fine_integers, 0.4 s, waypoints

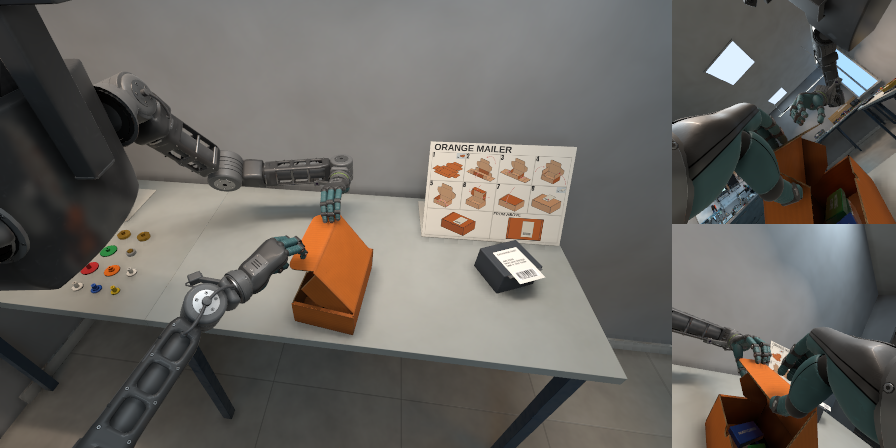R 395 36 1059, 41 60 -69, 55 44 71, 31, tips 15 24 124, 21 70 126, 4 71 126, -12 68 122. L 485 198 1022, 0 -82 -57, 18 56 -81, 60, tips 14 -9 124, 21 -84 125, 4 -84 125, -12 -84 121. Base. Camera 511 -482 1607, -1 75 -66, 100 0 -2
39475,3580,105943,10841,25314,11681,3134,1495,2431,12447,2089,7030,12574,395,7099,12565,-1221,6807,12174,48480,19834,102211,2435,27032,-14204,6024,1442,-910,12432,2102,-8427,12544,381,-8442,12506,-1231,-8424,12113,0,0,0

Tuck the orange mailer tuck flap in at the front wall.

38766,4633,106647,12477,25211,11600,2041,1584,3342,12265,2089,6389,12434,395,6714,12412,-1223,6767,12175,48473,19839,102235,2268,27244,-13902,5643,1540,-1109,12532,2101,-8227,12544,382,-8249,12506,-1227,-8445,12114,-4,-3,2
